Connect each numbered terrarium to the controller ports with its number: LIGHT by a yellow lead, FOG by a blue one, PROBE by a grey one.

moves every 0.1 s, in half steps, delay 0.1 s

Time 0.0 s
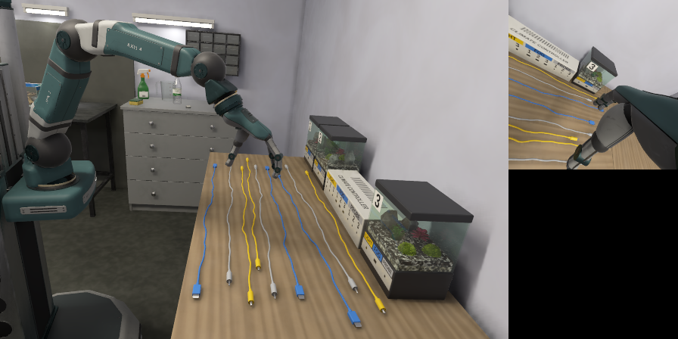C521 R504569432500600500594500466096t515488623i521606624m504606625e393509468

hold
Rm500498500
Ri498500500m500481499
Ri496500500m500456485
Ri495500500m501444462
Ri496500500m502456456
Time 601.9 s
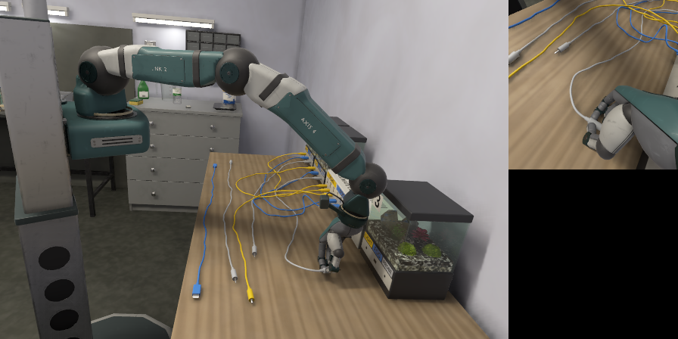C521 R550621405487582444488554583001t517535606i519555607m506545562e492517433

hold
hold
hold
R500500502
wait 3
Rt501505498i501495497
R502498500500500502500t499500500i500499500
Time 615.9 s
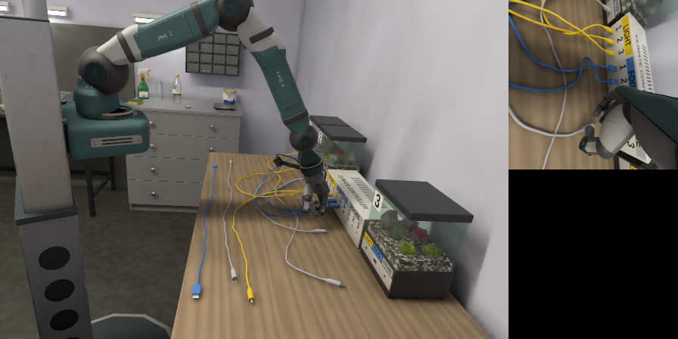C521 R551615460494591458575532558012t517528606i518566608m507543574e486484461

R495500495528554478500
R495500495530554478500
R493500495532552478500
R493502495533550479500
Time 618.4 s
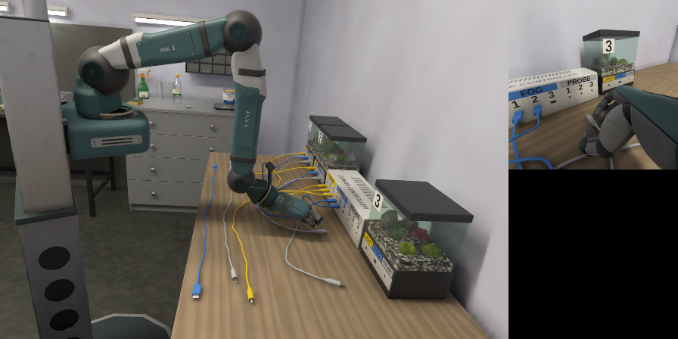C521 R549617459556569546570490429015t517526606i518568608m507543574e492498453

R530524486500502500500
R517524491
R507522497
R502518498
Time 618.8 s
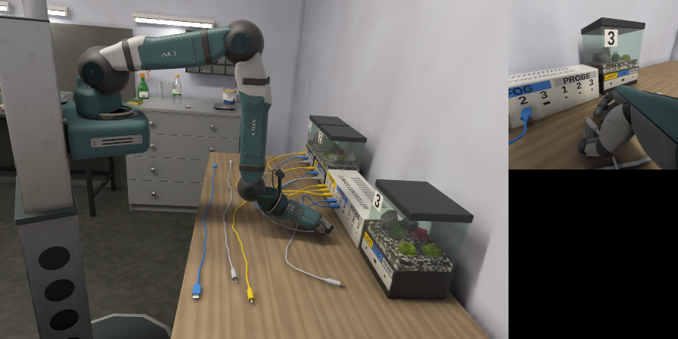C521 R556622456556569545569491429016t518525606i517569608m507543574e494503452

R500514498
hold
R500504500
Rt499500500
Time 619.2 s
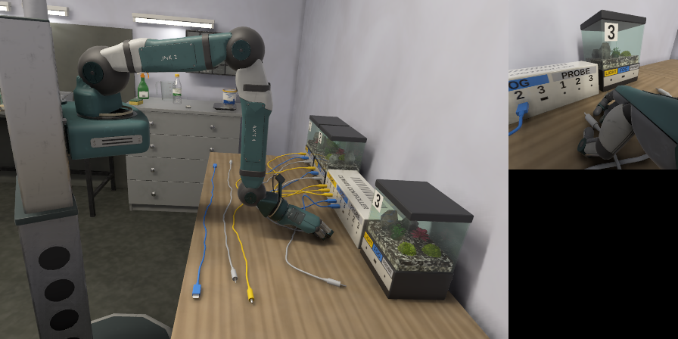C521 R556625456556569545569490428016t518525606i517569608m507543574e494506452

hold
Rt498500500
hold
Rt499505500i500495500
hold
Rt500504500i500495500
Ri500495500
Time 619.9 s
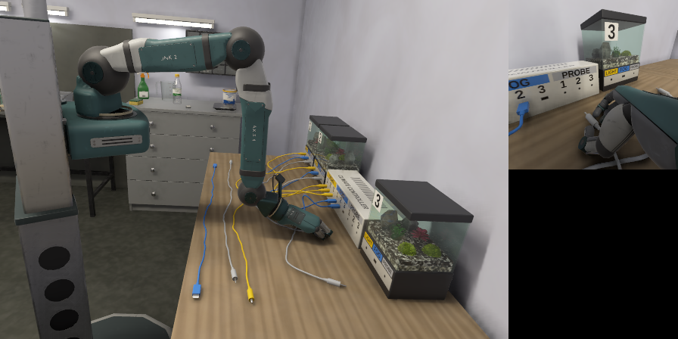C521 R556625456556569546569491428012t518528606i517566608m507543574e494506452

Rt499502500i500495500
Rt499502500i501495500
Rt499503500i501495500
Rt499504500i501495500
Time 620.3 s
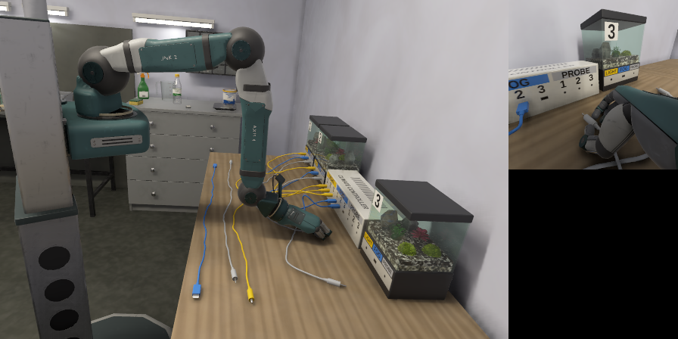C521 R556625456556569545569491428007t519530606i518560608m507543574e494506452

Rt499503498i500496498m500500499
Rt500512494i502489493m500500497
Rt502520488i504483486
Rt503522487i505480485m500500497
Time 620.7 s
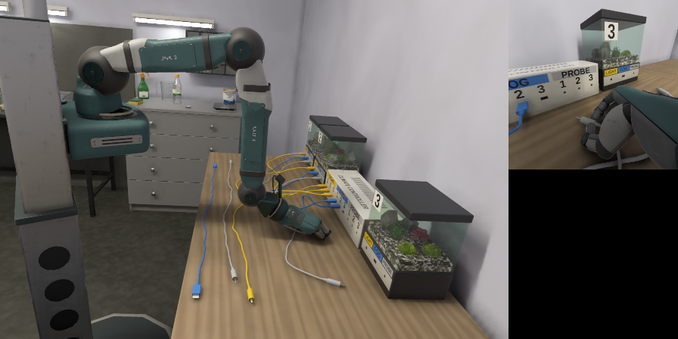C521 R556625456556569545569491428001t518533605i519556607m507543573e494506452

Rt503523486i505479485m500500497
Rt501520488i504481488m500500497
Rt501517491i503484490m500500497
Rt501513493i503486492m500500497
